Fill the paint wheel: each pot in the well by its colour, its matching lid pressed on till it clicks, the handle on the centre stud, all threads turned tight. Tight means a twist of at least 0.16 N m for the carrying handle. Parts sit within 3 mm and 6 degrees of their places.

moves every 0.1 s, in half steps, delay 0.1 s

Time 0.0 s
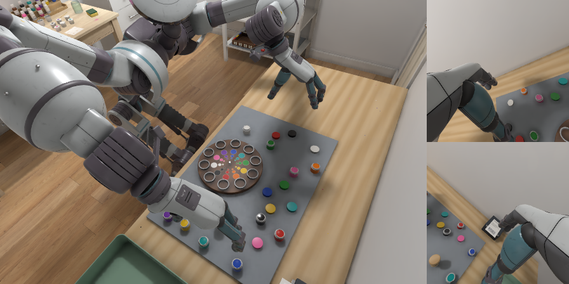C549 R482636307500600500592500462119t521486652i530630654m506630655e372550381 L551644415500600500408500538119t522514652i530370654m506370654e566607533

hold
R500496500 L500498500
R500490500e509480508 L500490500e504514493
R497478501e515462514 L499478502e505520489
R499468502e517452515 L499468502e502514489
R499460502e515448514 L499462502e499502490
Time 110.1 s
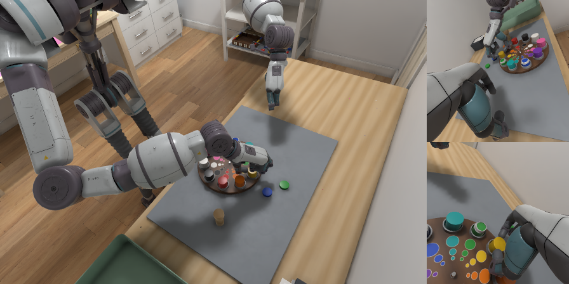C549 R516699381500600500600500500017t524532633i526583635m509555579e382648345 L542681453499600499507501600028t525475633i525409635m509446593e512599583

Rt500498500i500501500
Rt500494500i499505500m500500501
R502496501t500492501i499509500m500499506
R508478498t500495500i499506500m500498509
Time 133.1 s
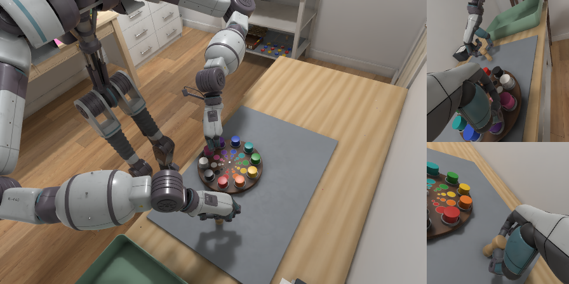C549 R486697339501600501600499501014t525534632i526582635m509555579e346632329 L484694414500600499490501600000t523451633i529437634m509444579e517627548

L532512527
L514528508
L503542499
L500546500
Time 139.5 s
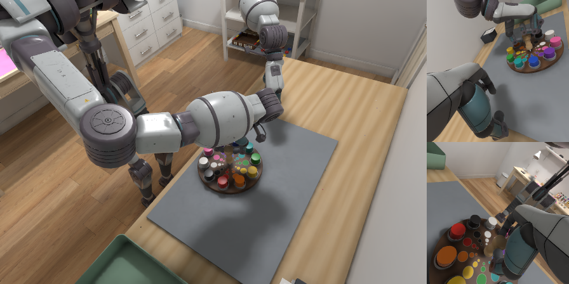C549 R496689398499600501403499525014t524534633i527582635m509555579e430606350 L542681453500600499490501600028t524475633i525409635m509445592e511596585

R500516500
R500516500
R500510500
hold
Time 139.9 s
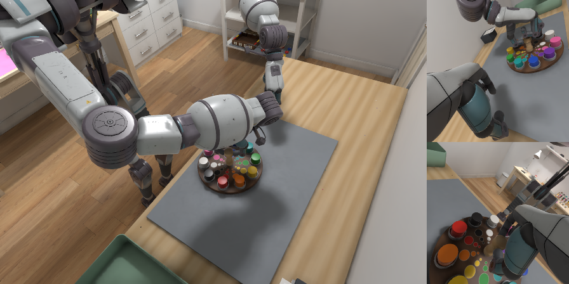C549 R497692398499600501403499525014t524534633i527581634m509555579e430607350 L542681453500600499490501600028t524475633i525409635m509445592e511596585

hold
R502502501500550500500t500507497i501490496e474512481
R504502500501598498500t500508497i501489496
R504502498501620498500e419528445
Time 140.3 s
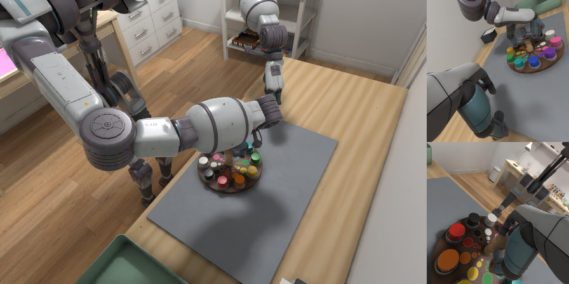C549 R497692398500600500416500555014t525534632i526581634m509555579e425610347 L542681453500600499490501600028t524475633i525409635m509445592e511596585

R503502495503622499500
R503502495503624499500e394518436
R503502495501624498500
R501502494501616498500e390502443 L502500501
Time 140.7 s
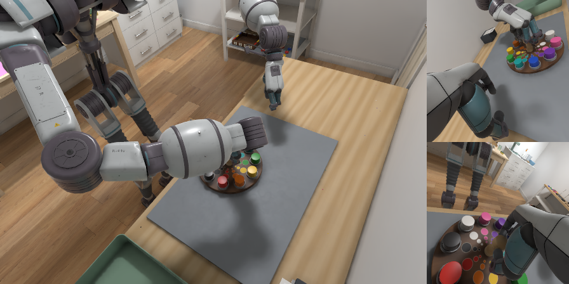C549 R498692397499600499488500599014t524534633i526581634m509555579e405613335 L541681453500600499490501600028t524475633i525409635m509445592e511596585

R500502496502608497500e401490450
R500502496502596497500e421474457
R499502497502582497500
R499502497502572497500e444498479
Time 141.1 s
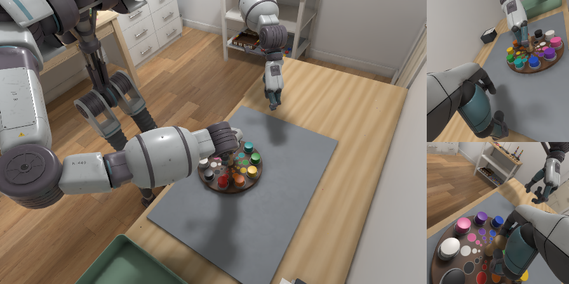C549 R498692396499600500548501588014t524534633i526581634m509555579e392611328 L541681453500600499490501600028t524475633i525409635m509445592e511596585

R499502497502570497500e440538493
R499502497501572498500e435576509
R499502497499572497500e444582517
R499504497498572499500
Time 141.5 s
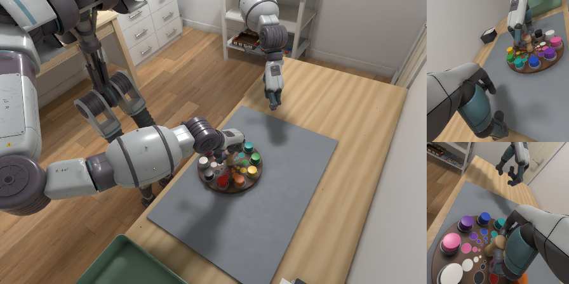C549 R497692396499600501587500548014t524534633i526581634m509555579e378620327 L541681453500600499490501600028t524475633i525409635m509445592e511596585

R499502497498576499500
R499502497498582499500
R498502496498586496500
R497502498497598498500
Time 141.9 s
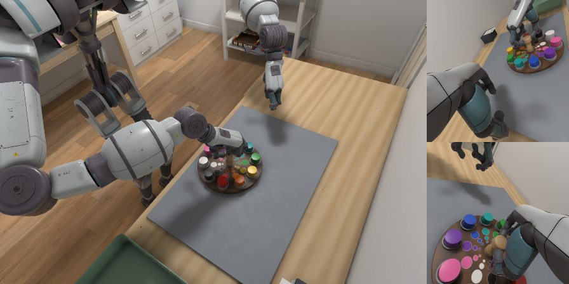C549 R496692396499600501600501502014t524534633i526581634m509555579e374629331 L542681453500600499490501600028t524475633i525409635m509445592e511596585

R496502500497612501500e545584568
R497502501497622501500
R496502502497622501500e581578593
R496502502496586500500t502509496i502490497
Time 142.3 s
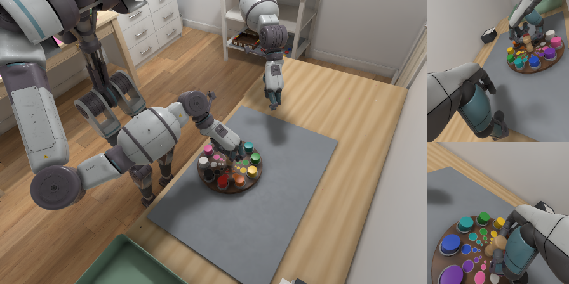C549 R496693396500600502572501431014t524534633i526581634m509555579e381646343 L542681453500600499490501600028t524475633i525409635m509445592e511596585

R497502501494538501500
hold
hold
R502496501499508502500t501507498i501491497
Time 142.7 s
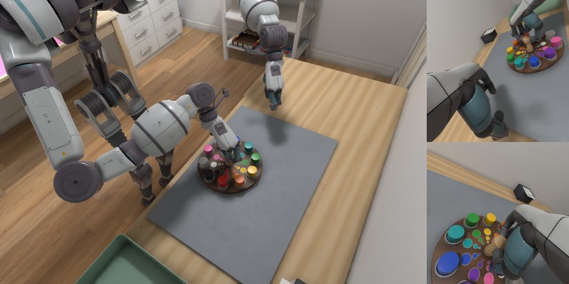C549 R495693396500600500551500414014t525534633i527581634m509555579e389653352 L542681453500600499490501600028t524475633i525409635m509445592e511596585

R503492502499516502500t500503499i500496499
R503492502500520500500t499500500i500499500
R502492501500512500500t500499499i500500499
R503494499502468504500i501500499
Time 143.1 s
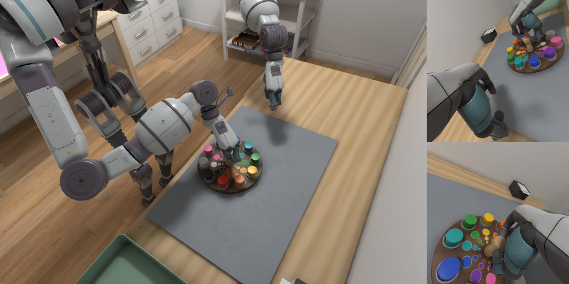C549 R495692396500600500542500409015t524533634i526582635m509555579e391655355 L542681453500600499490501600028t524475633i525409635m509445592e511596585

R504498498506420506500t501499499i501500499e453446428
R501500494507394507500t500497500i500502500
R501500494509388508500t500495501i499504500
R502500497508390510500t500496500e457426433
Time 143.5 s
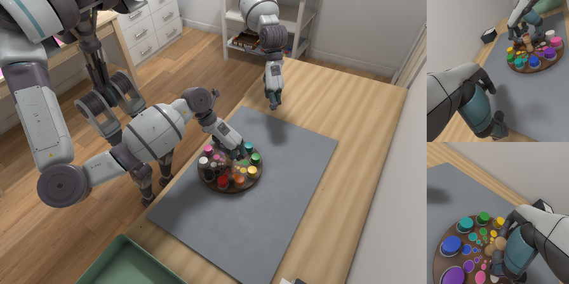C549 R496692396494600501583506445019t525530633i527584635m509555579e385646345 L542681453500600499490501600028t524475633i525409635m509445592e511596585

R503498499506396509500t500499500m500499504
R504498500505402508500m500499508
R504500500504408509500m500498509
R503498499502410508500m500500508
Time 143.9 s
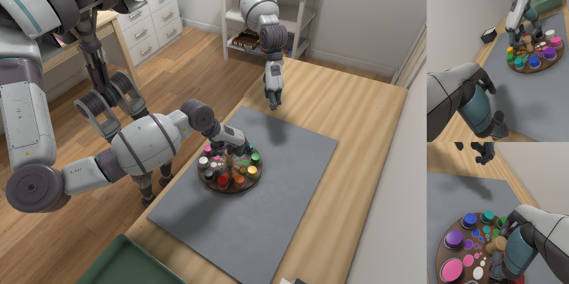C549 R496692396487599496598513514022t524528633i526587635m509554585e380633334 L542681453500600499490501600028t524475633i525409635m509445592e511596585

R503498499499408509500i499501500m500500506
R504498500497408508500m500501504
R503498502497406508500
R502498504495404508500e564470511
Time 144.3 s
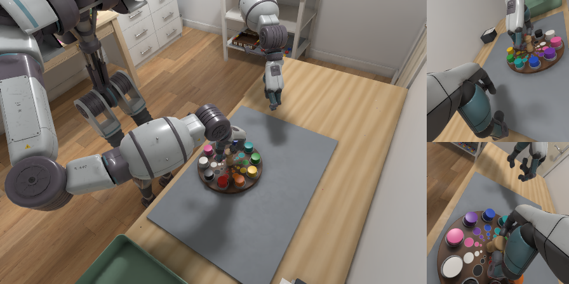C549 R497691396488598484563520575022t524528633i525588635m509554592e390622332 L542681453500600499490501600028t524475633i525409635m509445592e511596585

R501500506491398506500
R500498504491394504500
R498500503491390504500
R498498503489388503500e567474525
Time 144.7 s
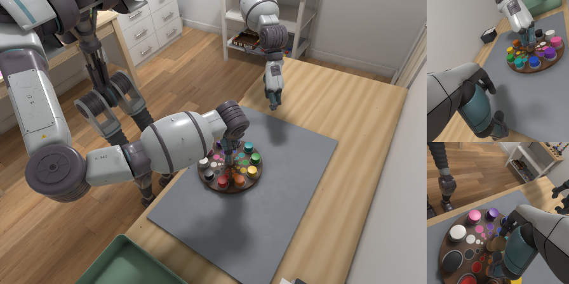C549 R497691396500597475505525597022t524528633i525588635m509554593e400619335 L542681453500600499490501600028t524475633i525409635m509445592e511596585

R498498503490388501500
R498498503496388500500
R496500502497388501500e545476519
R497500501499388502500
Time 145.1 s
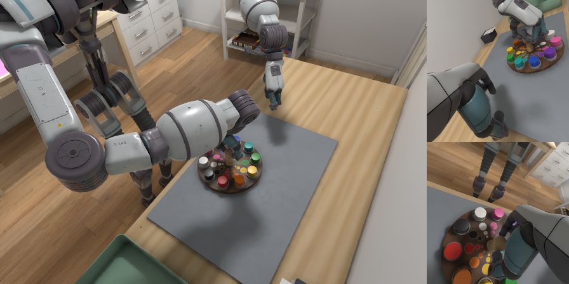C549 R498691397522595479435530570022t524528633i525588635m509554593e411615339 L542681453500600499490501600028t524475633i525409635m509445592e511596584

R496498500499388502500
R496500500499388502500e529466506
R497500498497388501500
R498498499497390501500
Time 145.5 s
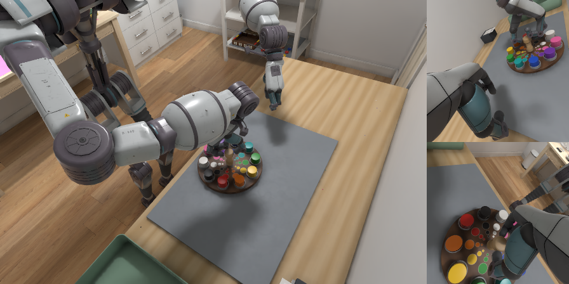C549 R497691398531595504405531493022t524528633i525588635m509554593e419607341 L542681453500600499490501600028t524475633i525409635m509445592e511596585

R497500498497416501500
R498500499499458502500
hold
hold
